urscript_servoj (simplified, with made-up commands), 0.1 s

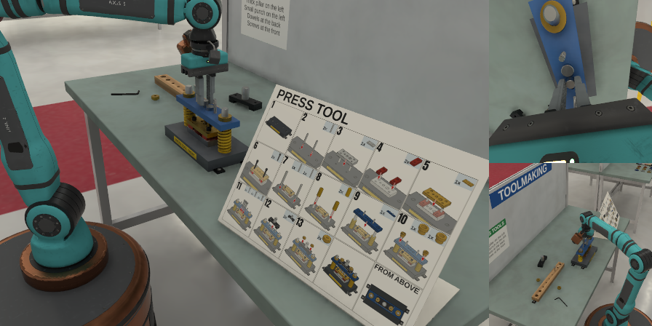R joints 57 -14 109 -1 85 -124, 304 -380 1006, -1 -1 -100, -92 40 0, 17. Base. Camera -567 -1053 1418, 74 47 -48, 54 -84 3
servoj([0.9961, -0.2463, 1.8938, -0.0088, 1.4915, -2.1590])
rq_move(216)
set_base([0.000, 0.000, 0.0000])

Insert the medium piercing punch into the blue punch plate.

servoj([0.9944, -0.2479, 1.8990, -0.0022, 1.4895, -2.1582])
rq_move(234)
set_base([0.000, 0.000, -0.0003])
